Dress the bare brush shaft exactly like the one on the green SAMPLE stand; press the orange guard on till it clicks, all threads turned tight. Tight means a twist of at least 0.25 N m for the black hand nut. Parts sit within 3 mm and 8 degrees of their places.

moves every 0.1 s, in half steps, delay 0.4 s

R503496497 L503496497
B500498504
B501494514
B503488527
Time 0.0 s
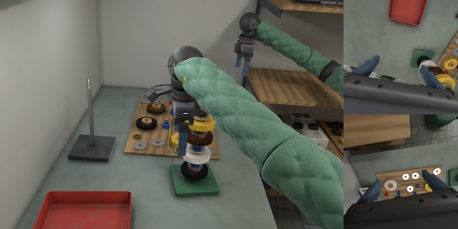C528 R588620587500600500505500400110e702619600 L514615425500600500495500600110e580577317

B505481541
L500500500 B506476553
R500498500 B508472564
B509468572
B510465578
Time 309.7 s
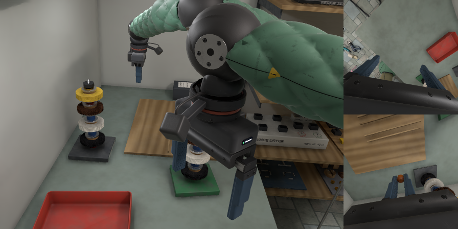C528 R470623553500600500497500400017e526528446 L518577337500600500439500579110e634538285

R432434439e502508487
R432446437e497516491
R427458434e492522496
R427478436e487532500
R434496442e482540504
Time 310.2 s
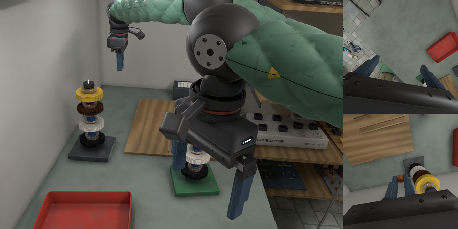C528 R453606538500600500497500400017e529525440 L518577337500600500439500579110e634538285

R448516452e480546505
R463530466e481546507
R480534479
R493526492
R501518497
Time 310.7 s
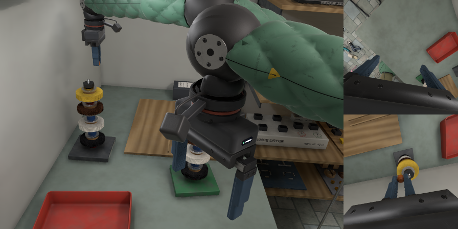C528 R434600523501600500497500400017e528529438 L518577337500600500439500579110e633538286

R504512499
R504506499
R504502499
R504500501
hold
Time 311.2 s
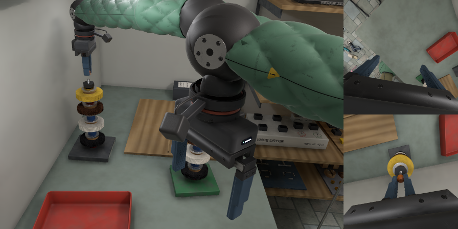C528 R430608519500600500497500400017e527534437 L518577337500600500439500579110e634538285

hold
hold
hold
hold
R502500499
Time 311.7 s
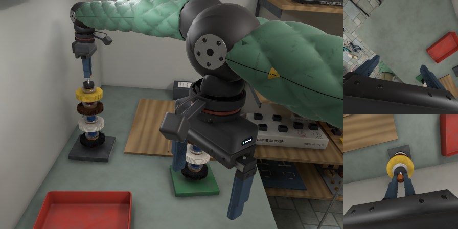C528 R430609519500600500497500400017e526534437 L518577337500600500439500579110e634538285

R503504501
R503506501
R503504501
R504504499
R504504501
R504504499
R504506501
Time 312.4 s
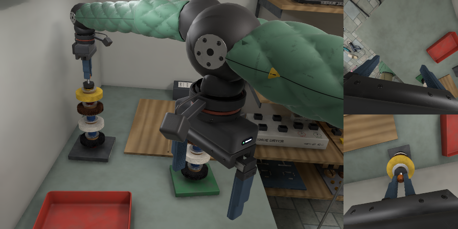C528 R430611519500600500497500400017e526536438 L518577337500600500439500579110e634538285

R504506499
R504506501
R503506501
R503508501e491520511
R503512501
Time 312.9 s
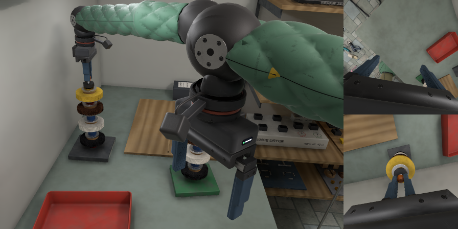C528 R430613519500600500497500400017e526537437 L518577337500600500439500579110e634538285

R503516501
R502520499
R502496499
hold
hold
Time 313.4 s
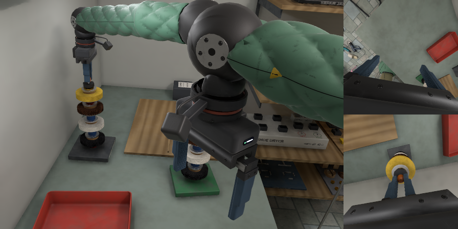C528 R430614519500600500497500400017e525537438 L518577337500600500439500579110e633538286

hold
hold
hold
R504492501
hold
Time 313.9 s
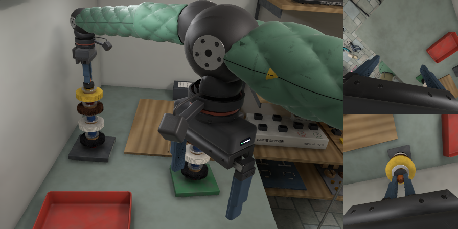C528 R430614519501600500497500400017e525537438 L518578337500600500439500579110e633538286

R504490501
hold
hold
R506494500
hold
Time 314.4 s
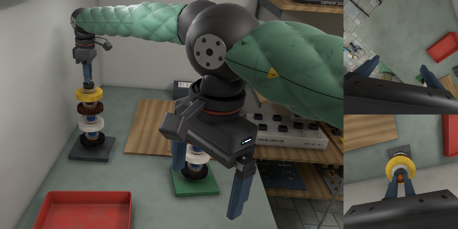C528 R430614519500600500497500400017e526537437 L518577337500600500439500579110e634538285

hold
hold
R506494500500500500523
hold
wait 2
R502498499
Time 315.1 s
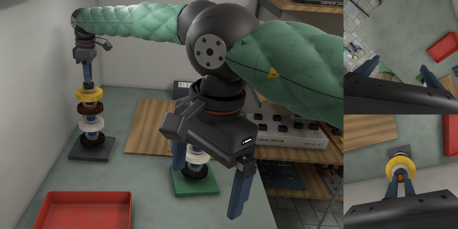C528 R430614519500600500498500400017e526537437 L518577337500600500439500579110e634538285

hold
R502488499500500500540
R504464499500500500540
R516442497500500500540
R537432490500500500530e514476485
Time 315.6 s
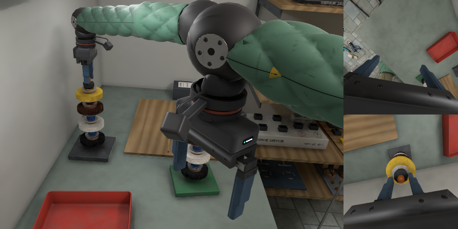C528 R430614519500600500497500400040e526537437 L518577337500600500439500579110e634538285

R563440480e522470465
R588462472e532474440
R604490471e535486429
R608504469e535492429
R602506471e535494435
